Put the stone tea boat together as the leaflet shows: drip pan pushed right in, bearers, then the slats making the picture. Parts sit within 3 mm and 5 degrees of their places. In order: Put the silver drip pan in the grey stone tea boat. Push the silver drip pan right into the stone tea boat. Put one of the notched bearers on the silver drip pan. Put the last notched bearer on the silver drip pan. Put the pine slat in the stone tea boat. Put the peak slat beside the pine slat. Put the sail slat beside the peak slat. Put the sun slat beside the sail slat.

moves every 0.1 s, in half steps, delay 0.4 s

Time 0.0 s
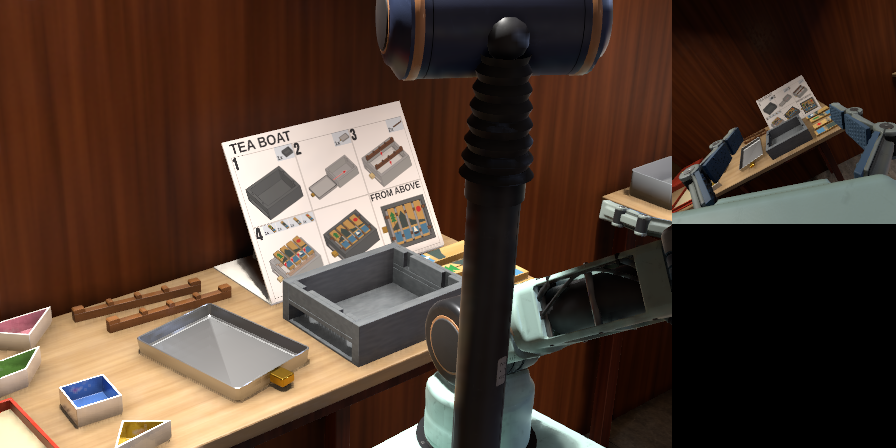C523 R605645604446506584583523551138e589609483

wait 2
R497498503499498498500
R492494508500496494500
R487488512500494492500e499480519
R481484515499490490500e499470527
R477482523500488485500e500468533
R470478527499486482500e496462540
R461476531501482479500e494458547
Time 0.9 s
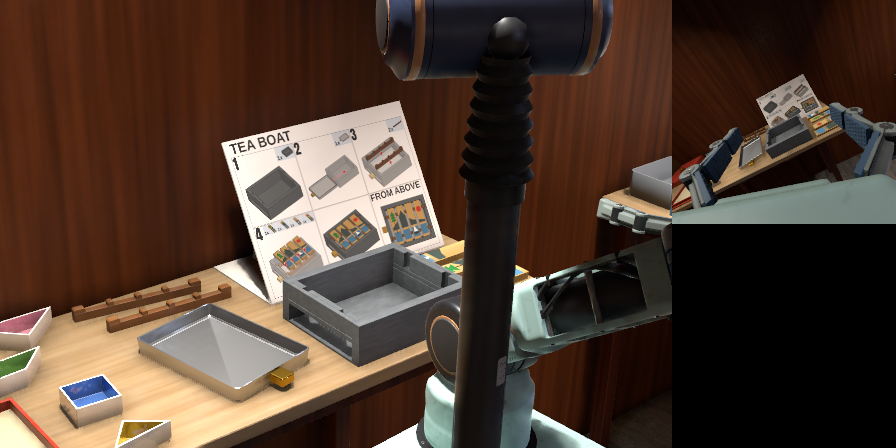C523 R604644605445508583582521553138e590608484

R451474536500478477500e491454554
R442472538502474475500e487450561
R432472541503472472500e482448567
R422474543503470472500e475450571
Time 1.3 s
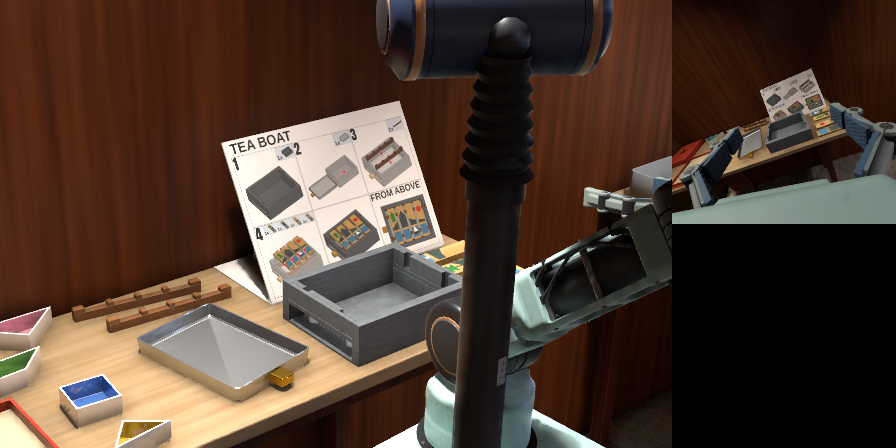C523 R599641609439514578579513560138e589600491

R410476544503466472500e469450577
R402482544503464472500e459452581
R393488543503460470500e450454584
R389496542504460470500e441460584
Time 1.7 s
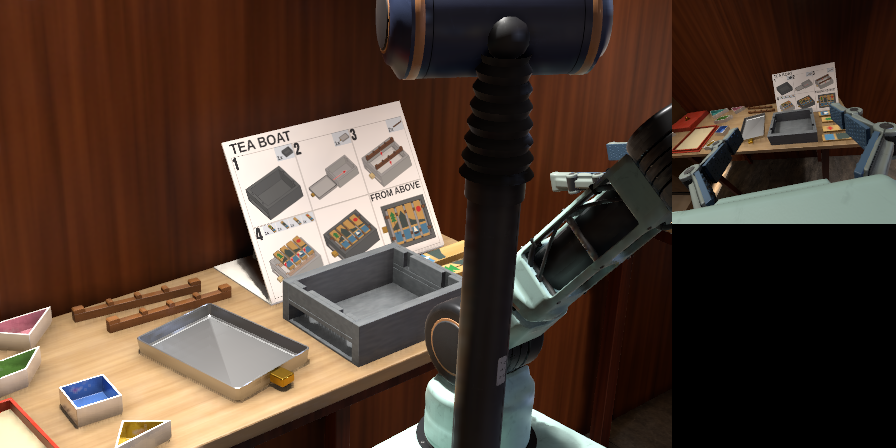C523 R587635617429527566568498574138e586589505

R386508538505462472500e433464582
R384518537505462472500e424470580
R385532535503462472500e418478580
R390544531501464473500e415486576
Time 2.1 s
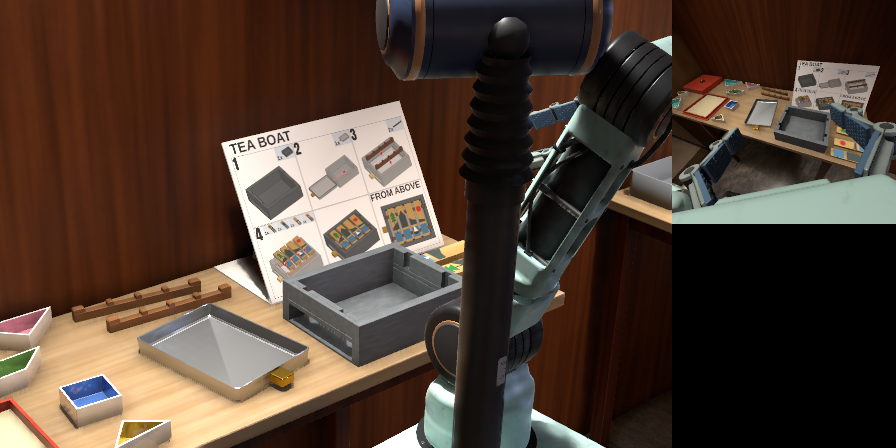C523 R562631628421545542538482591138e576578523

R396556528501466473500
R399568525502466477500
R404578519501466479500e413510571
R408586514499468480500e420518565
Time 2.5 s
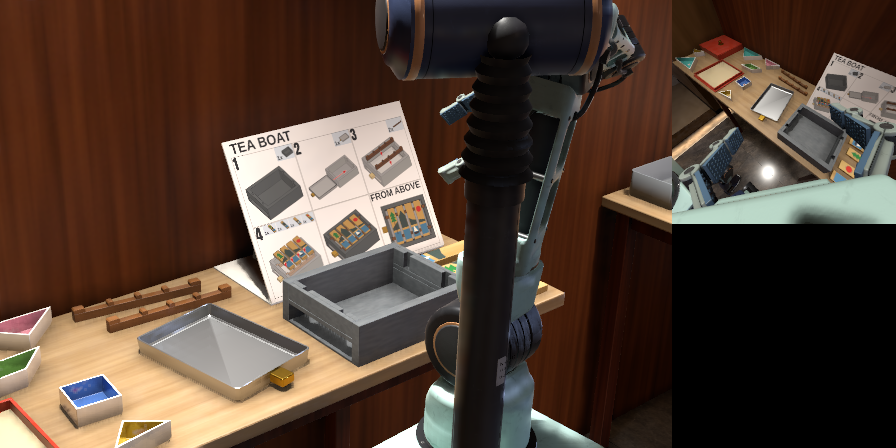C523 R540635635423560523509475596138e560572541

R414590504497468482500
R418594497496468485500
R425598491494470487500
R434596484493472489500
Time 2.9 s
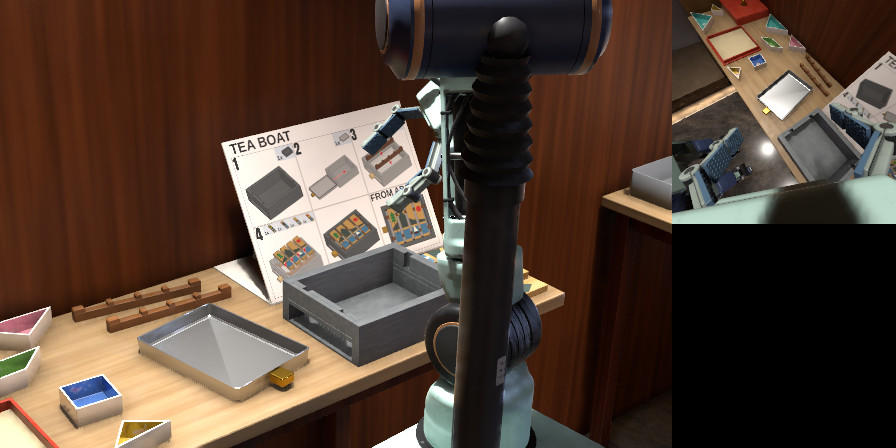C523 R514652640434575501475477594138e539572558

R441594478493472489500
R450590476494476491500e438542539
R457586472492478494500e443544534
R461580471493480496500e452542531
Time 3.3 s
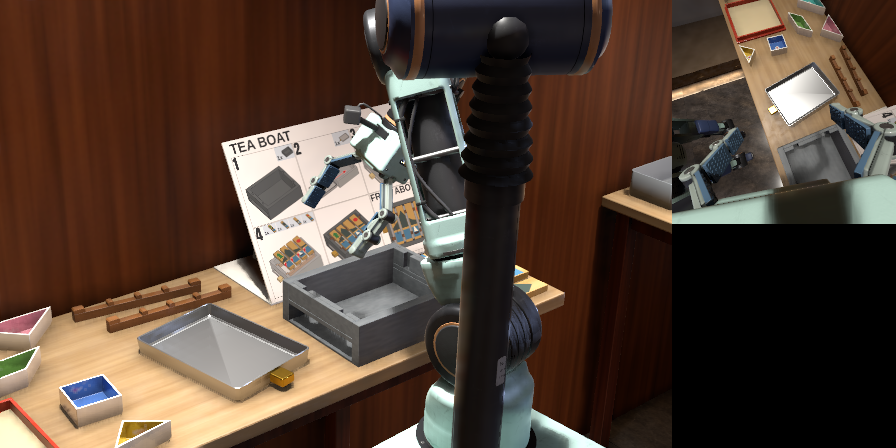C523 R497674639445581482450485585138e521579572

R470570473493482498500e462538527
R476562473493484498500e466534521
R481554474493488498500e472530518
R484544477496490499500e476524512
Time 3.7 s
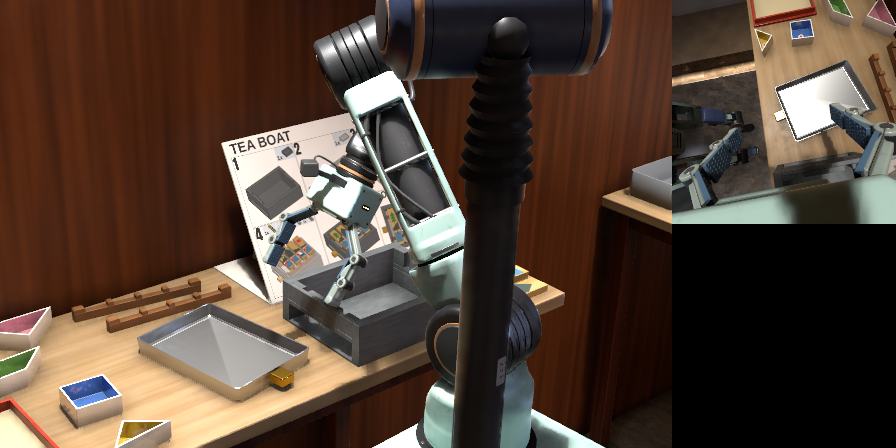C523 R487692634454583469435493576138e508589581

R489534482496492499500
R493522487
R497512495500498500500
R499504498500498500500
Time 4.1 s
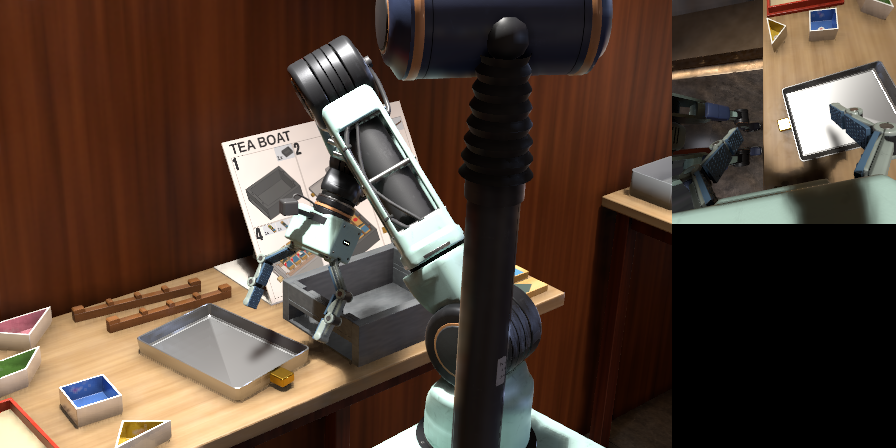C523 R481707627460582458426499567138e500597587

hold
hold
R500508500500500500460
R500516500500500500460
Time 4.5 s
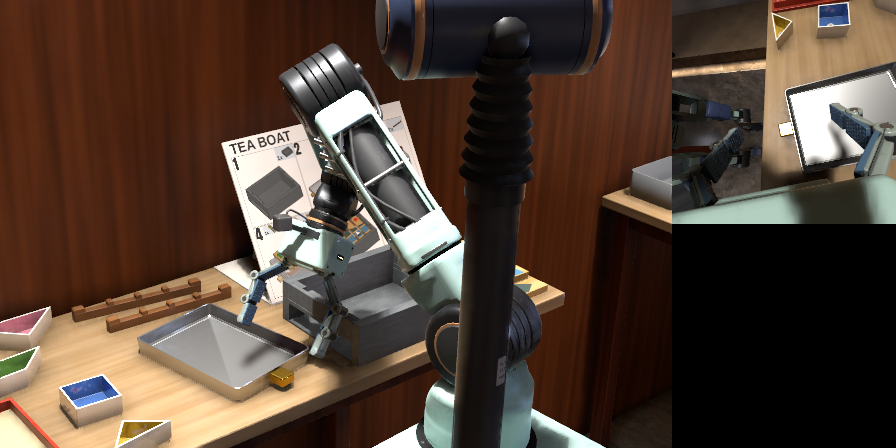C523 R480711625462581455423500564138e497600588

R500516500500500500460
R500510500500500500460
R500504500500500500460
R500500500500500500461
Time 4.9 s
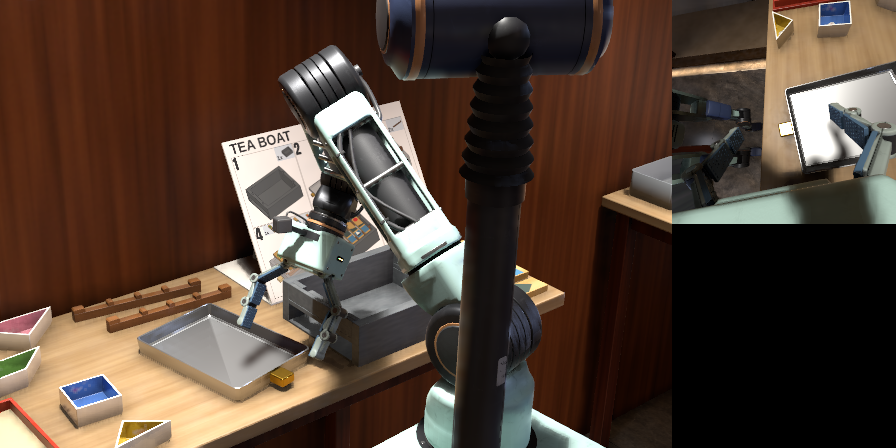C523 R480712625462581455423500564136e497600589

hold
hold
hold
R507514502500502500500
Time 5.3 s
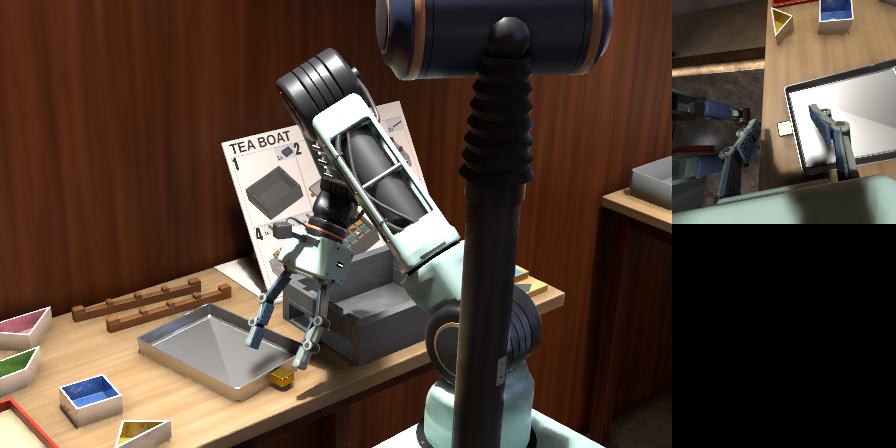C523 R480714625462581455423500564085e496602590

R513526503500504500500
R511530501
R504528501
R502526499
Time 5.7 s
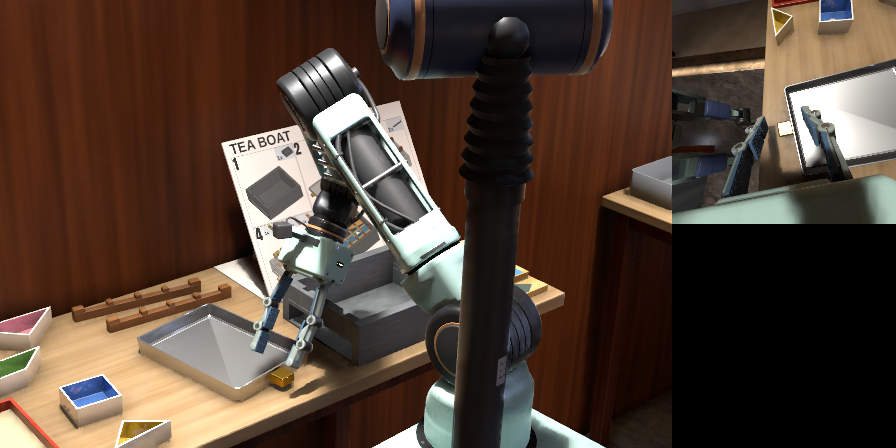C523 R480715625462581455423500564061e496601590

R500522500
R500514500
hold
hold
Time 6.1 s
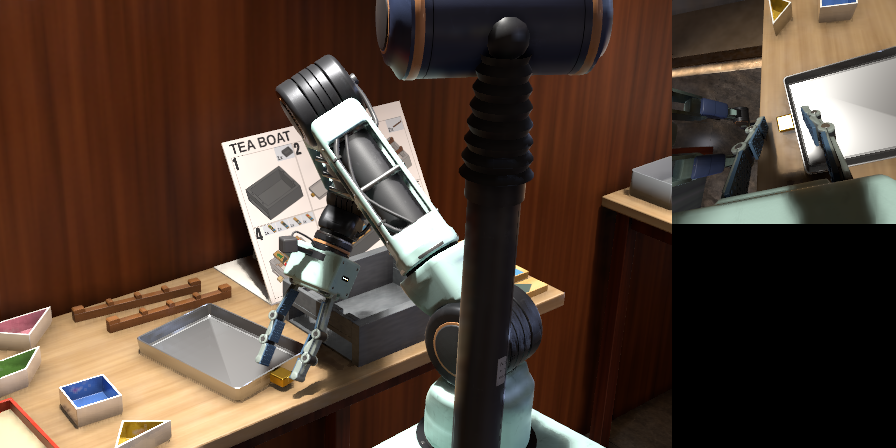C523 R482720625461581455425500566061e496605593

R500498500502500499460
R500500500502500499460
R500500500500500500460
R500500500500500500460
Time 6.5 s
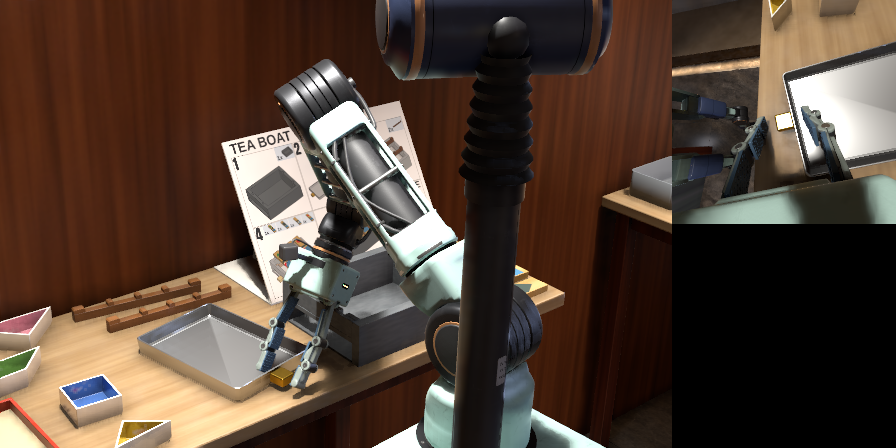C523 R482723625461581455424500565061e495606594

R500500500500500500460
R500500500500500500467
hold
hold
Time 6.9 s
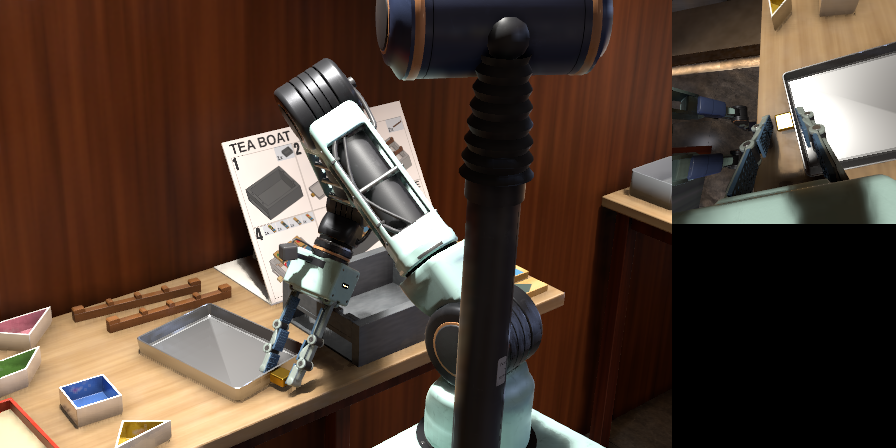C523 R482723625462581456424500566036e495606594

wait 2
R500474500e499490488
R500448500
R499422498
R497410497501502502500
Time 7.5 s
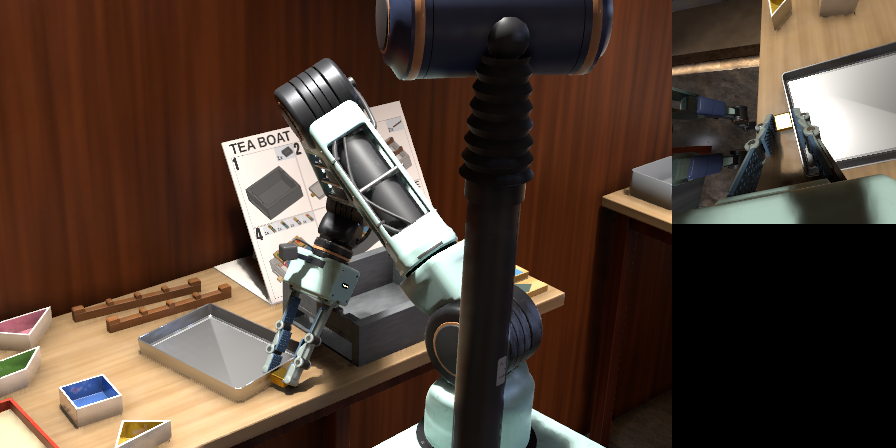C523 R482723625462581456424500565032e495606594

R491416490501508502500
R485434481499516502500
R474460472499524502500
R466482464498530501500e512466445
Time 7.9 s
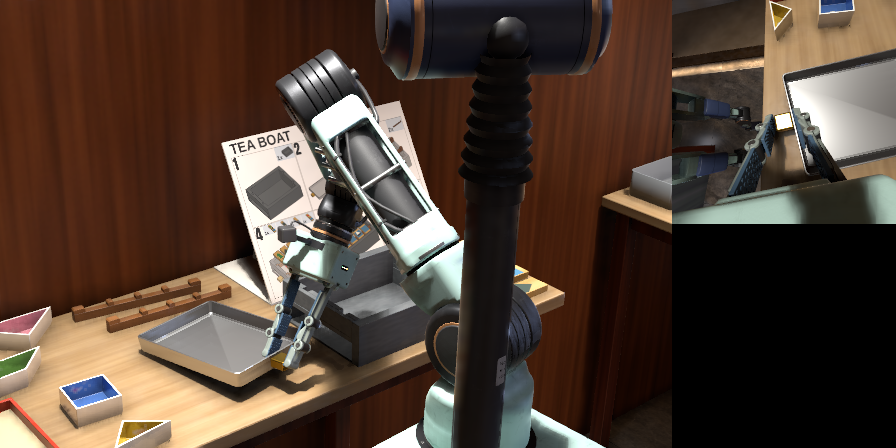C523 R482713625462581456425501566032e497601589

R462494458498534501500e510470444
R462496458498534501500
R466498464498534501500
R465498470498536501500
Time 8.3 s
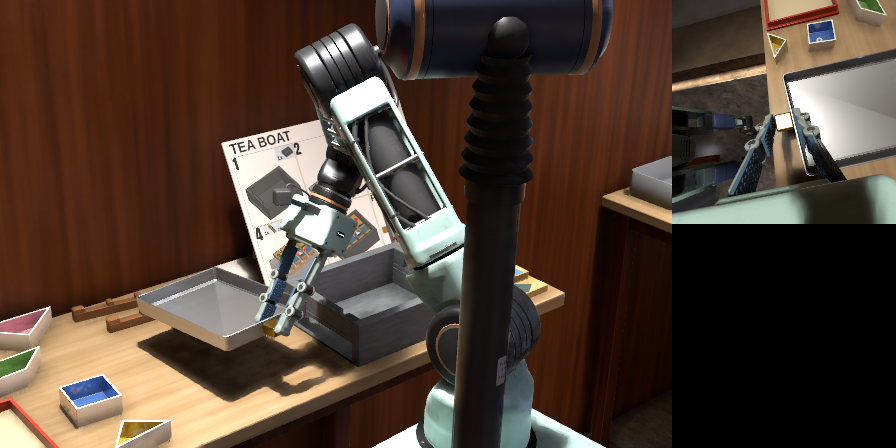C523 R479700622458581459431501572032e502590579

R467498476500536500500
R470498479500536500500
R470498481498536501500
R469498483499534502500
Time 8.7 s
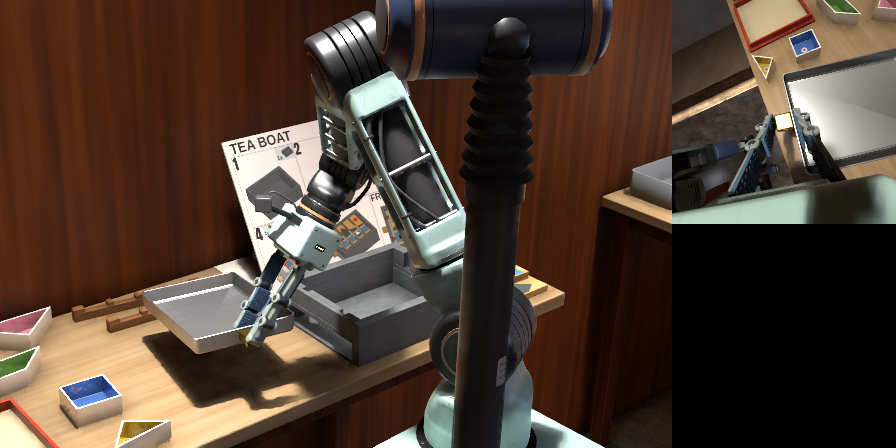C523 R470699612449581472456504590032e506583566

R470498487499534502500
R471498491498536501500
R471496493498536501500
R470496497499534502500
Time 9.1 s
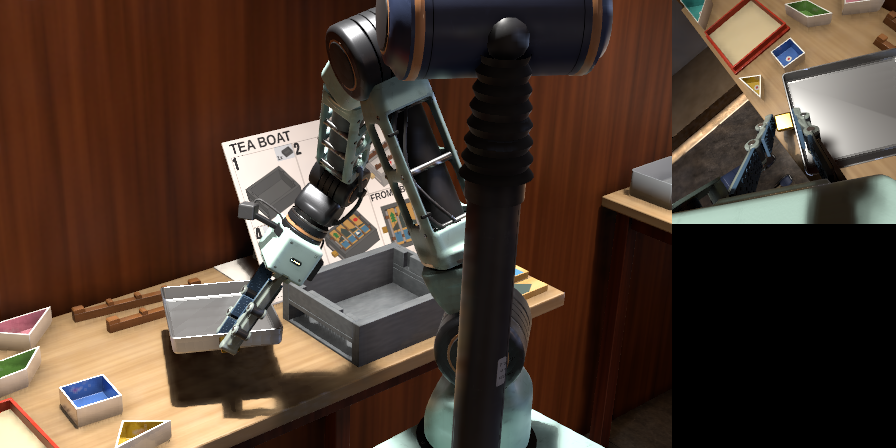C523 R463699607444582486484506598032e512578557

R473498499499534502500
R473498501498536501500
R476498504498536501500
R480496509501534502500
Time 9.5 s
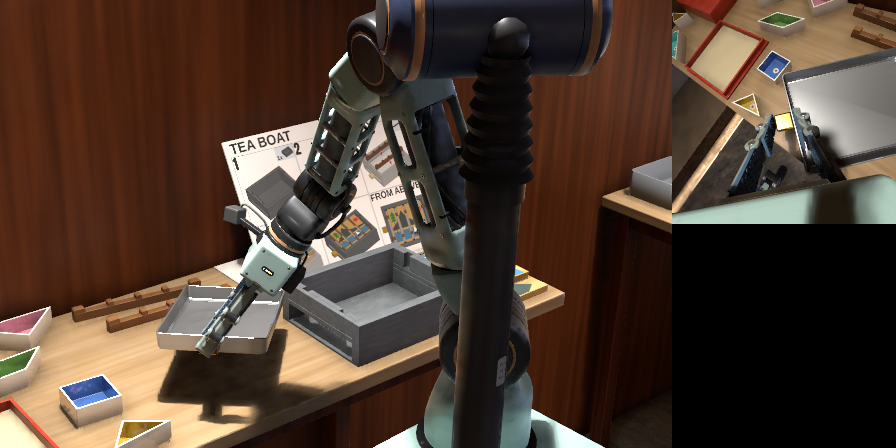C523 R456699605442582500512508599032e518575551

R483496515501534502500e494500485
R484498517499534502500
R486502518501534502500
R491506519501530502500
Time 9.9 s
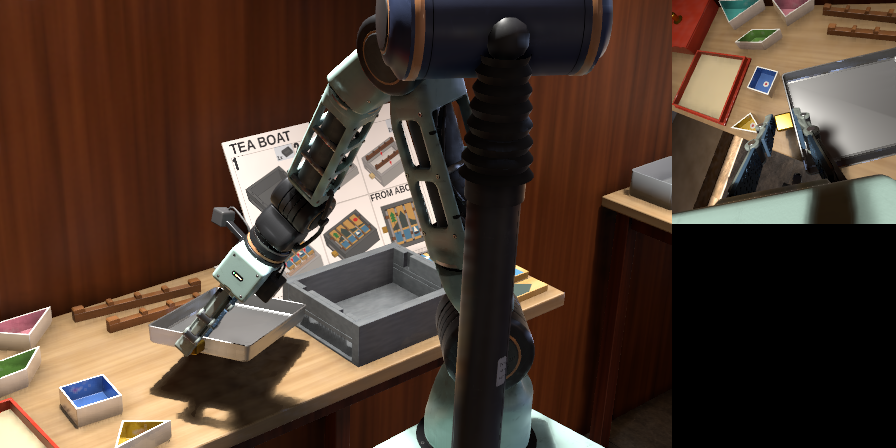C523 R451699605444582513536510593032e521574548

R496520516501522502500
R502532516502514499500
R507536513
R508530508
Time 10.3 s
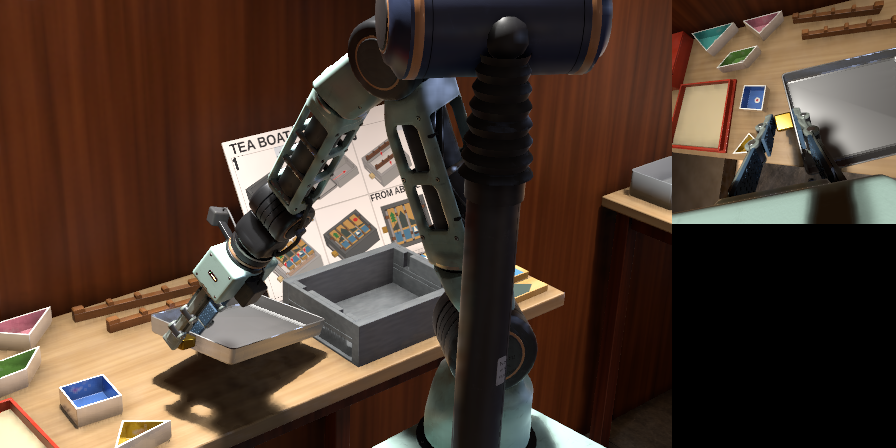C523 R447699609449582528562512577032e518575545

R508520506502502499500
R505510503
hold
R500498500501500498500
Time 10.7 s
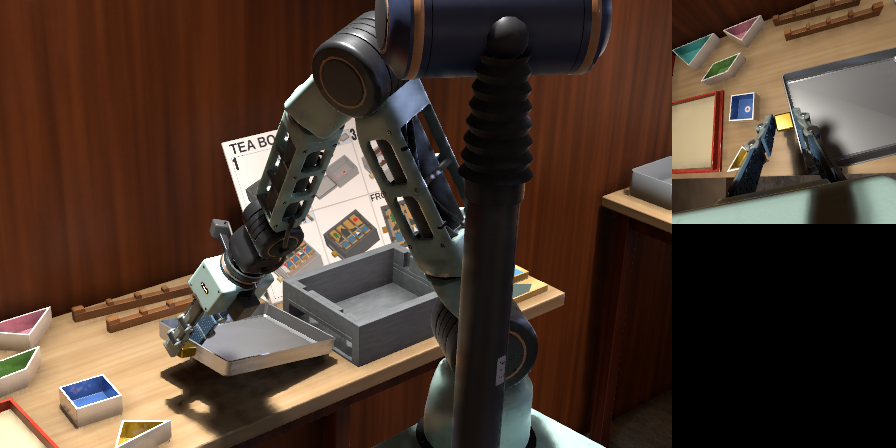C523 R447706612452581533571513569032e507579542

hold
R500498500501500498500
hold
hold
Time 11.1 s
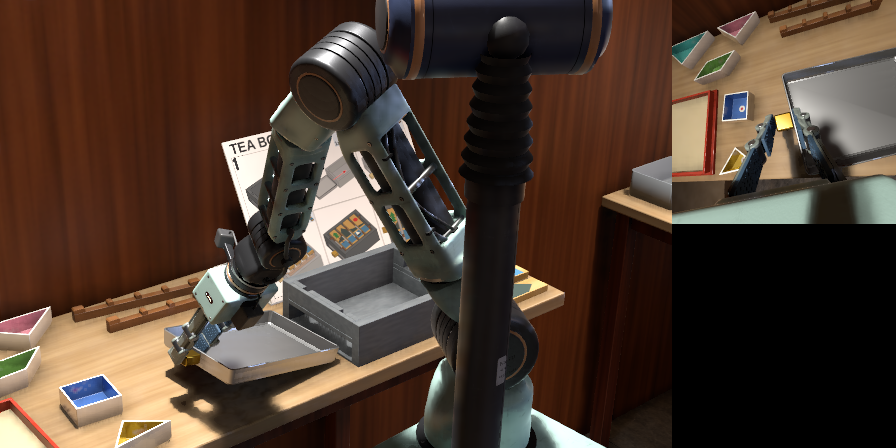C523 R449709613452581534571513569032e502581541

R502500499
R504504501
R505506503503502497500
R505508505505502497500
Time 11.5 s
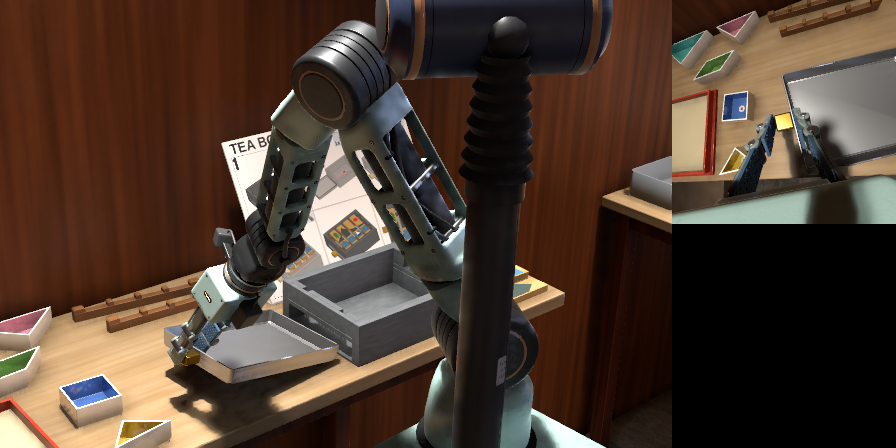C523 R448708613453582534571513569032e503581542

R505508503505502497500
R507508502
R507504502503502497500
R507498504
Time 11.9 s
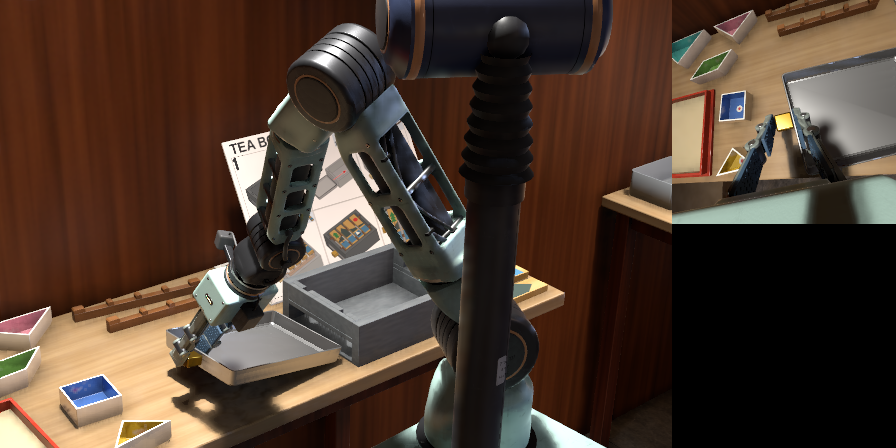C523 R449709613454582534572512568032e502582541

R507492504
R507490504
R505490505
R505490503
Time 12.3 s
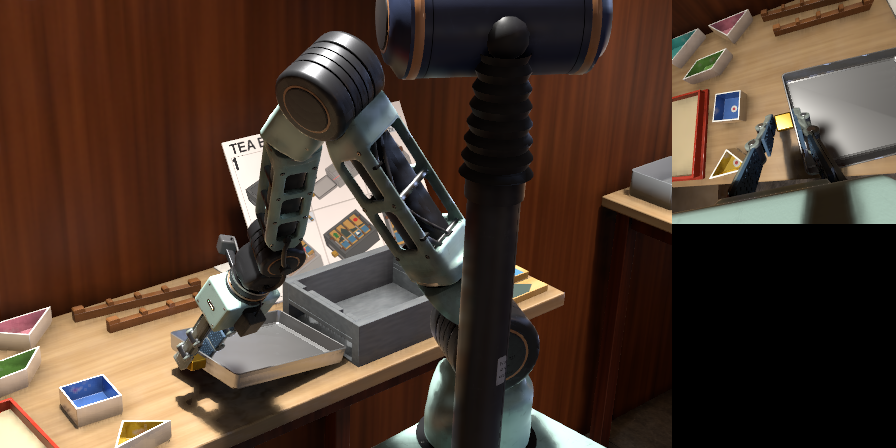C523 R451711614455582537573509567032e499583539

R507490504
R507492504503500497500
R507500502
R506506500507500494500
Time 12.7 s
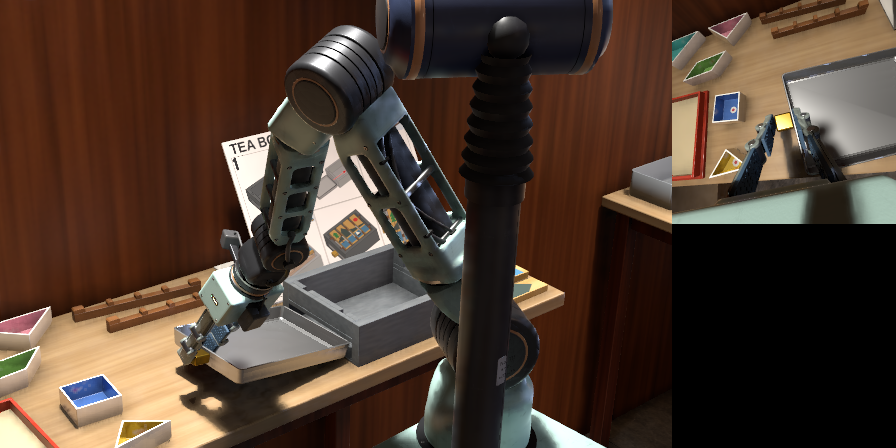C523 R452709615455582537573510567032e501582540

R504510499507500494500
R504510499507502494500
R504508499506502492500
R506508500
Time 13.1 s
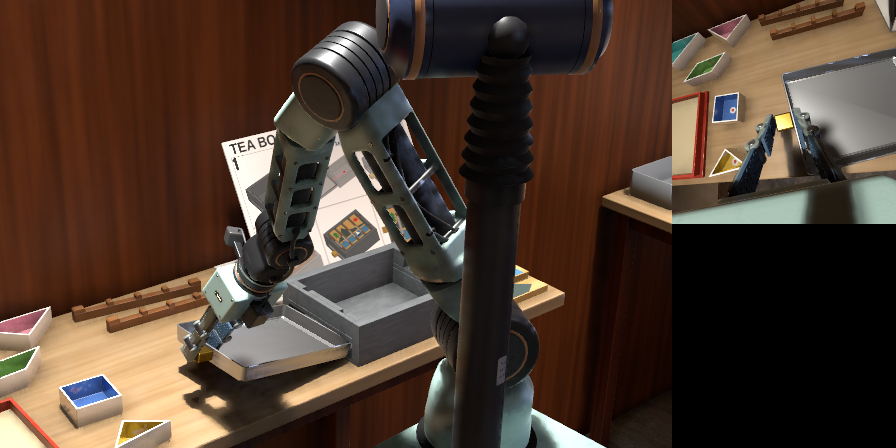C523 R453709616455581537573509568032e503581541

R506508500505500495500
R504508501507500494500
R503508503505502497500
R504508507505504497500
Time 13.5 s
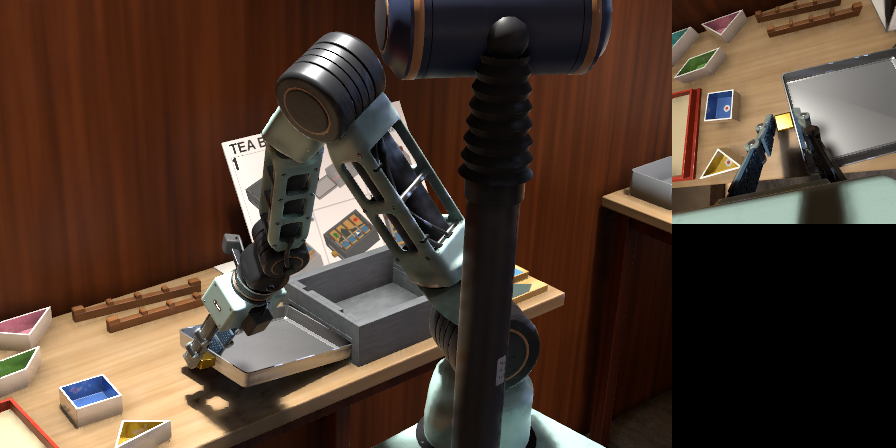C523 R454711615458582539574505567032e499583538

R504508507505502497500
hold
hold
hold
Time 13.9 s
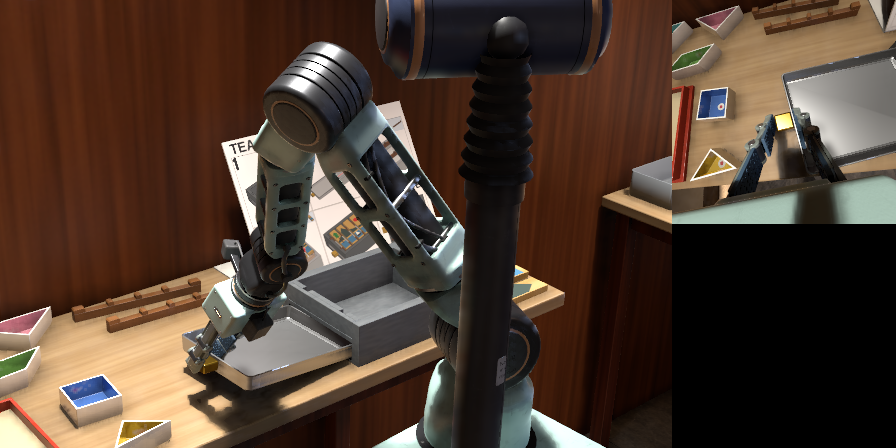C523 R455714616460582541574502567032e496586536

R506510513505504497500
R509520527507506494500
R513522532508508492500
R516520531507506494500
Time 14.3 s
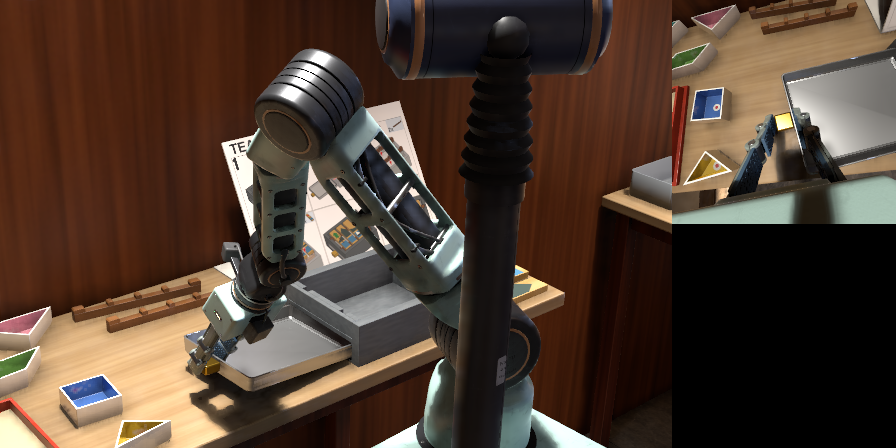C523 R455715617461582542574500567032e493587535

R531514537505504495500e470528510
R545508544503502497500e478522525
R556506549e481516538
R564504553502502499500e484516548
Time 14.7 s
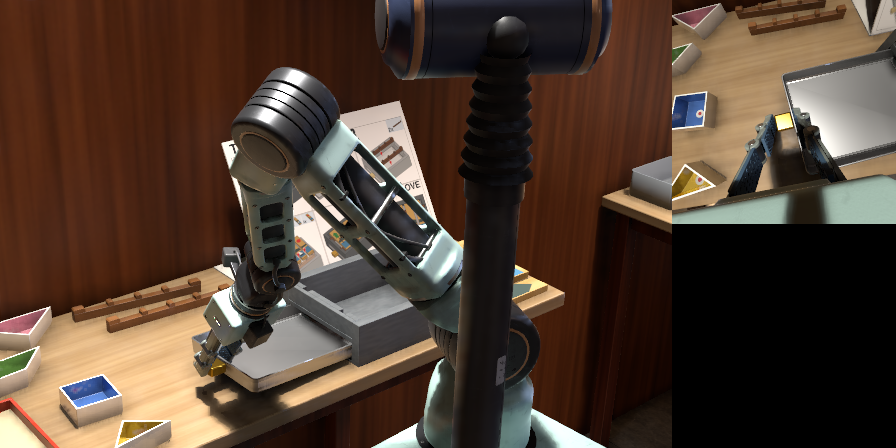C523 R457719622467582547577494564032e487592534

R566504555e485516554
R566504553501502498500e490516556
R566504553e491516558
R565504551e494516557
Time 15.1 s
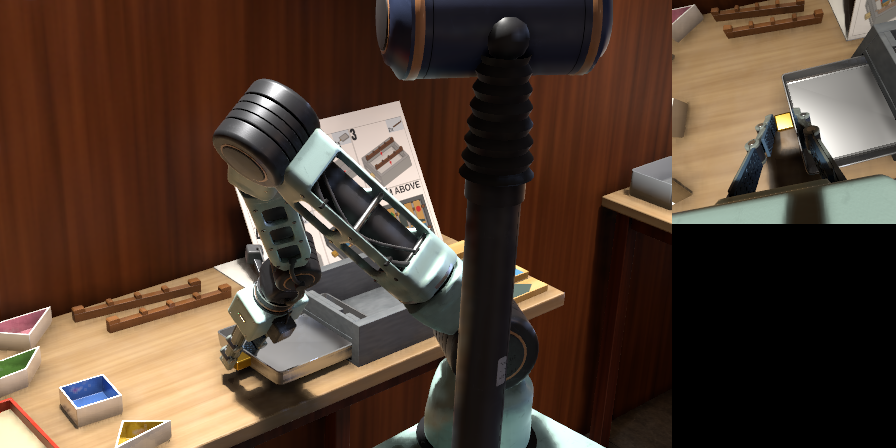C523 R467721632469581549578492563032e481597539

R554502541e498514548
R539502529499502498510e500508533
R520500513e502504514
hold
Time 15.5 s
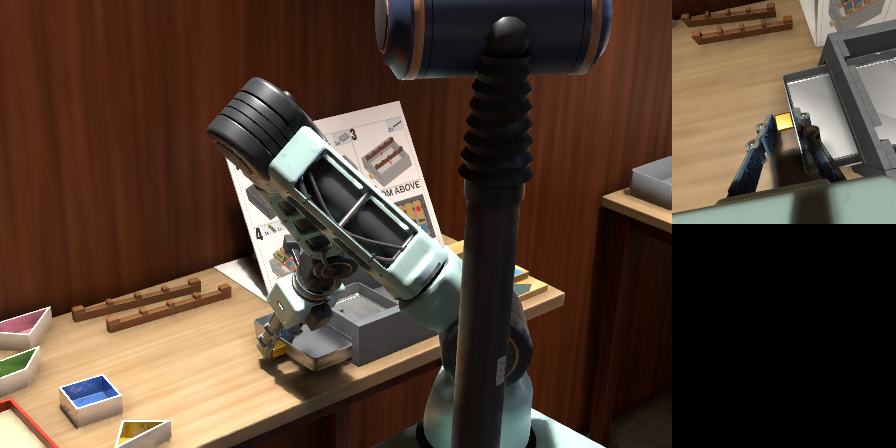C523 R481722644469581550578492562032e479600552

hold
R498498501
R500480500
R499462498500500500460
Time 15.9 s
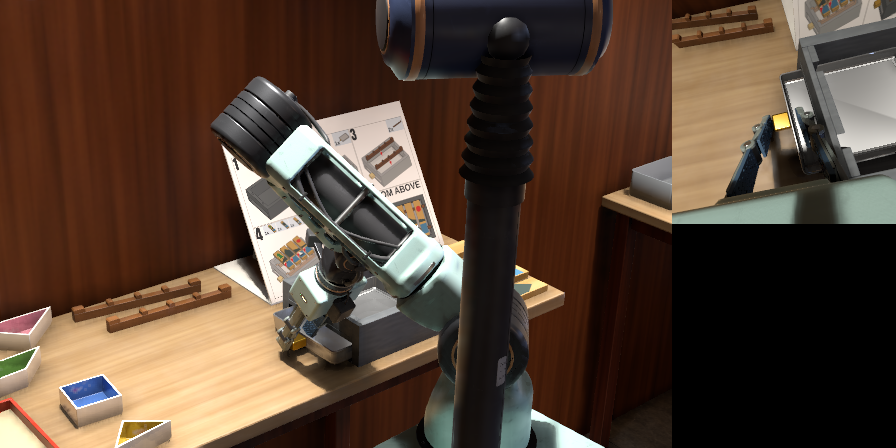C523 R488722649470581550578492561042e479603560

R490464492499500502460
R477476485495500505460
R465490478494500510500
R460504475494500510500
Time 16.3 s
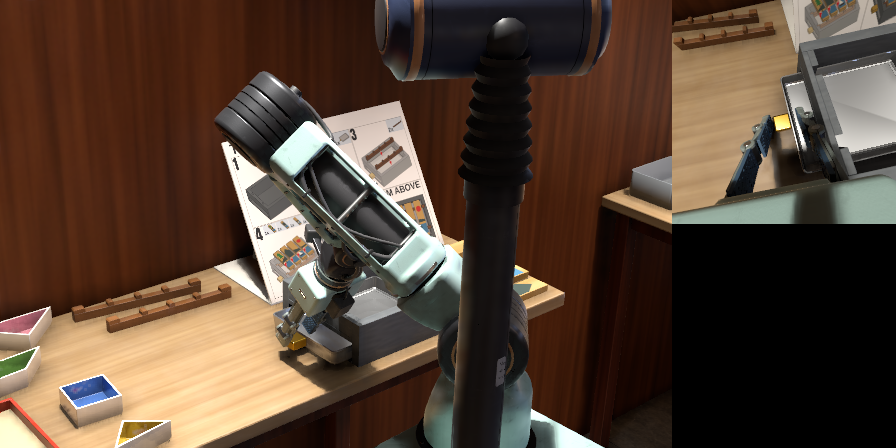C523 R487719649470581550578491561042e480601559

R473522482496500507500
R488536495
R501540502e460542519
R510534506e466540521
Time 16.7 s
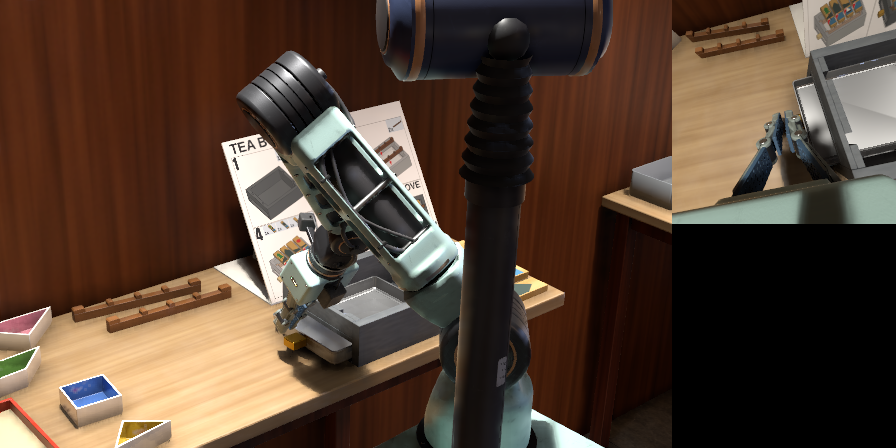C523 R482715645466581547579497562000e487594556

R521520515
R531506523
R533502524
R526502522
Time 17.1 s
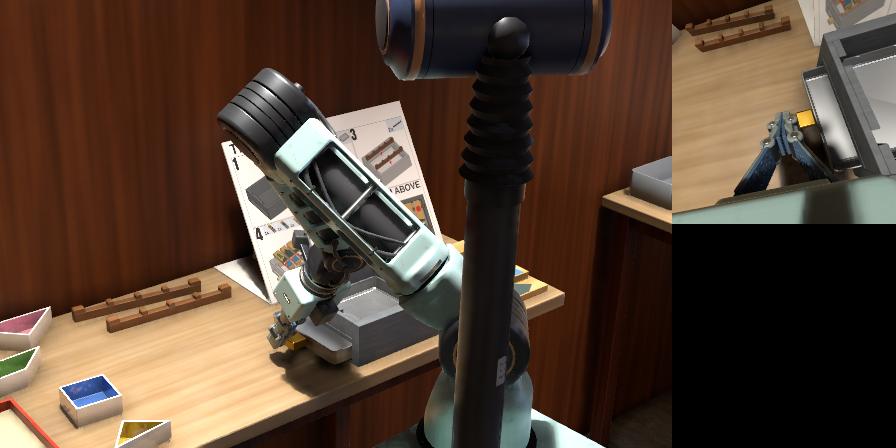C523 R480722644464581546579500561000e481599557

R516504512
hold
hold
R505502503
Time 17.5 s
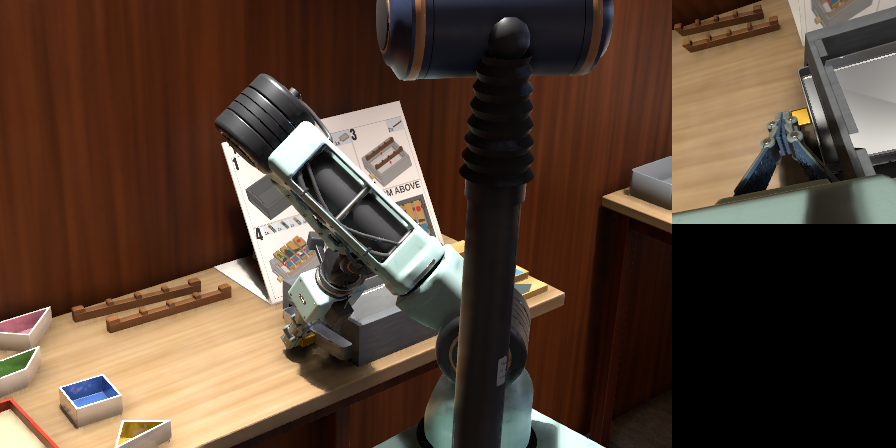C523 R486723649464581546579500562000e480603564

R508502506
R513504509
R510504508
R510502508
R513502509
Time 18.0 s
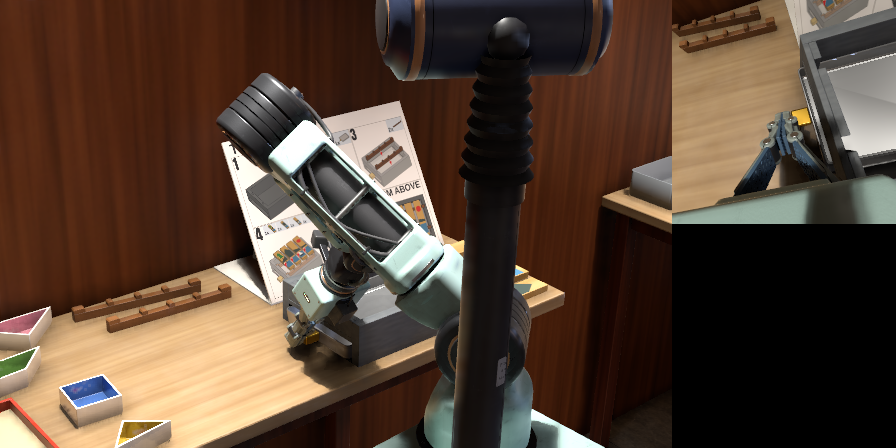C523 R487723649464581546579500562000e480603566

R513502509
R500500500500500500500
R500502500
hold
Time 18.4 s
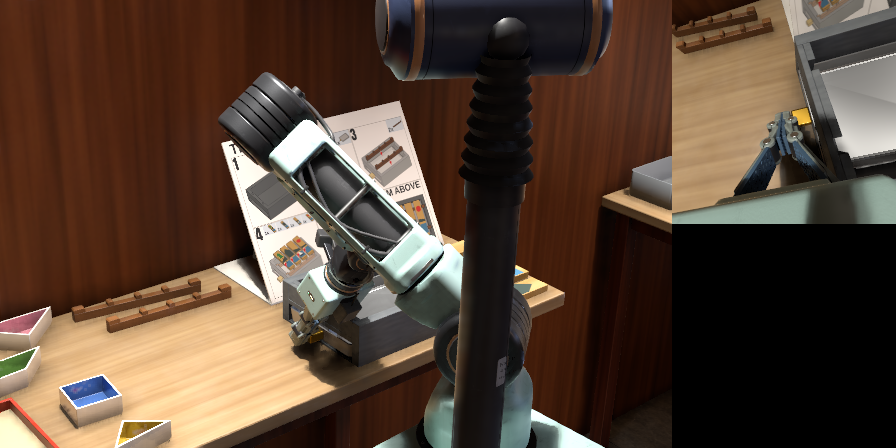C523 R488724651464581546579500562000e480603568

hold
hold
hold
R493496496
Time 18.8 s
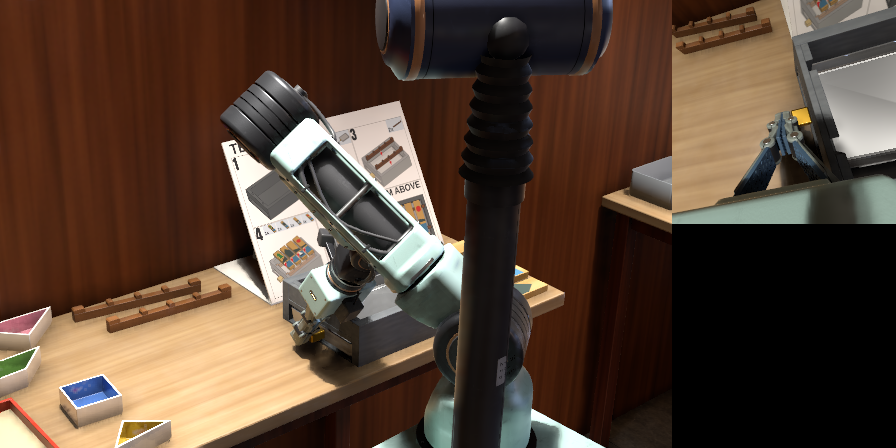C523 R489723651463581546578501562000e481603568

R487488491
R490468492
R490450501502502499524
R477440514502502501500
R455438526502502501500e531464469
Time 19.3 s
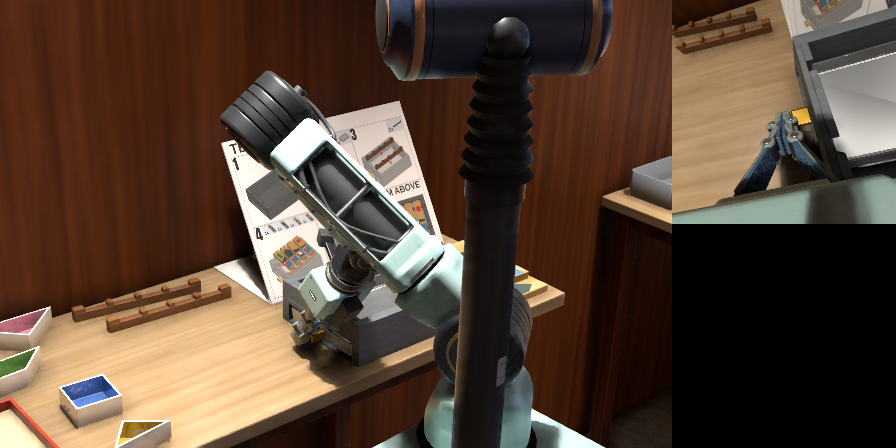C523 R488723651463581546579500562000e481603568

R434460538502502501500
R415482547505502503500
R408498551505502503500
R408502551505504503500e464536512
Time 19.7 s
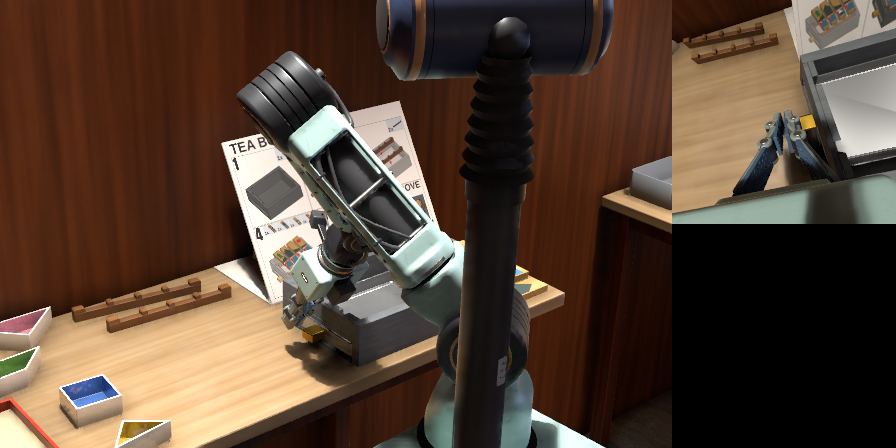C523 R486715650464580547579500561005e488594561

R408502551e464540514
R408504551505502503500
R408504551505502505500
R410504551
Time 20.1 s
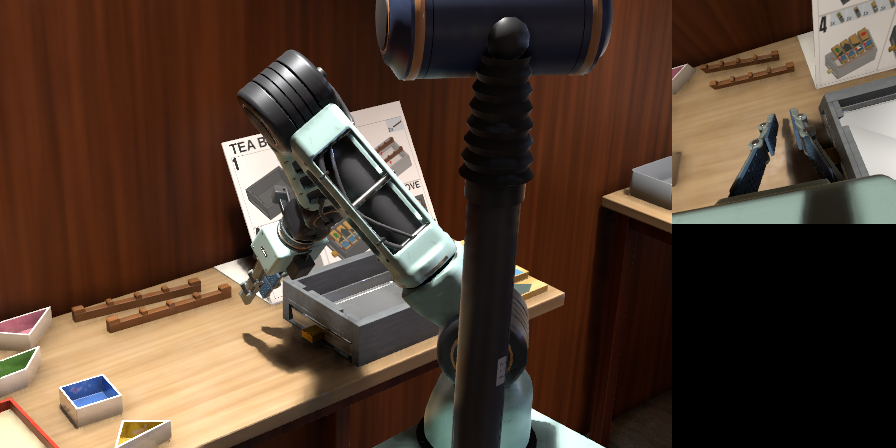C523 R467708661463579550580500560024e486595560

R417504547503502503500e471544522
R430506539505502503500
R452514523
R478522512
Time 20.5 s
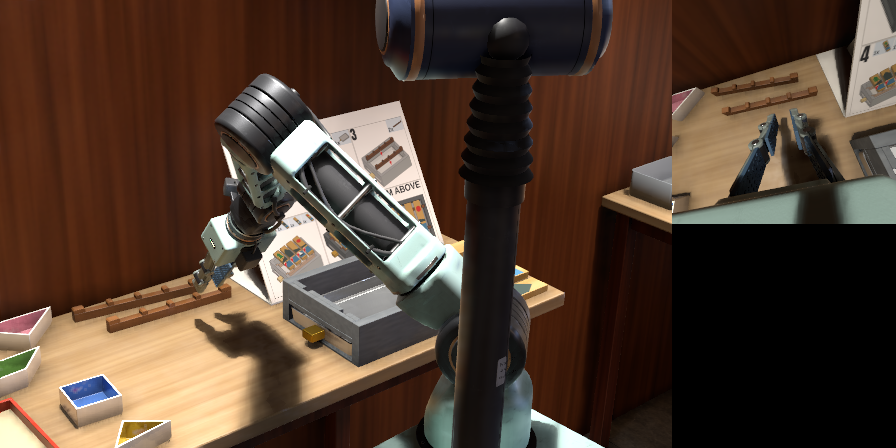C523 R447709672463577553581499558024e479604564

R493520506
R498512501
hold
hold
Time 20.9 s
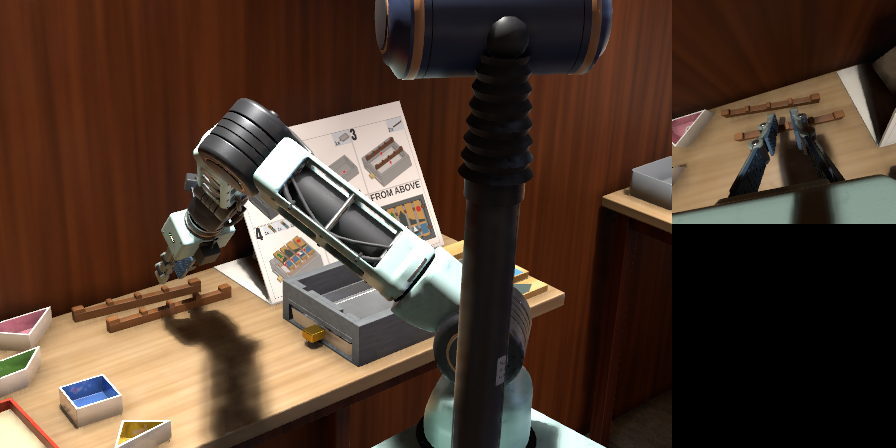C523 R432711681463575554582499557024e474612569

hold
hold
hold
R498520501500502500500
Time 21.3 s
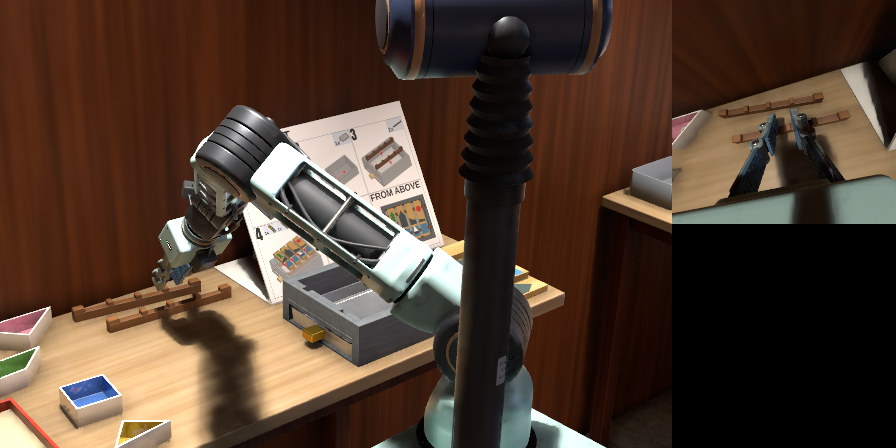C523 R431713681462575555582499557024e473614570

R496538499501504502500
R496540499
R499528498
R502514499
hold
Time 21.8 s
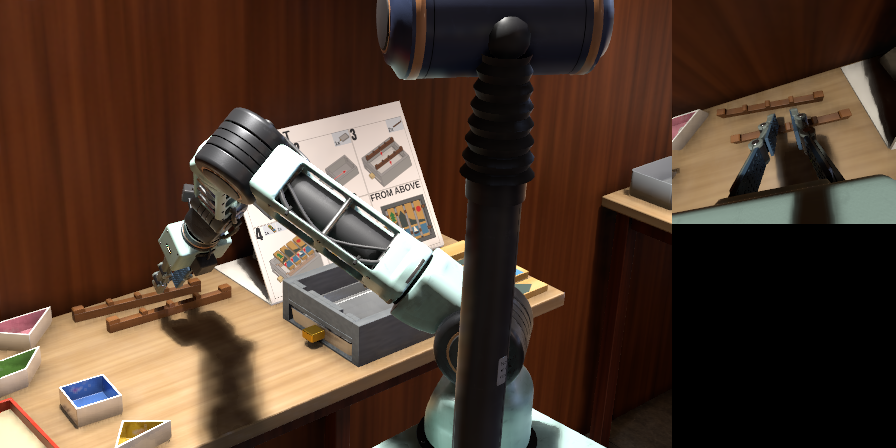C523 R431716681463575555583499556024e472615570

hold
R500500500500502500476
hold
R498500501500500500500
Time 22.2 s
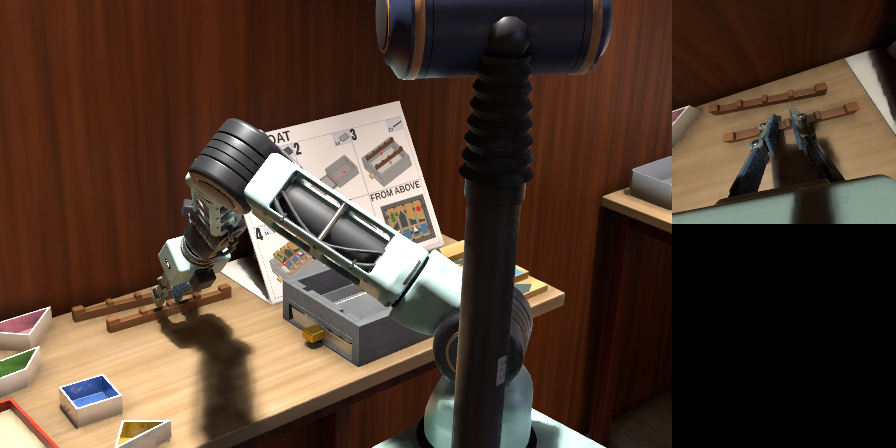C523 R431722681463574556583500556024e471619571

hold
hold
hold
hold
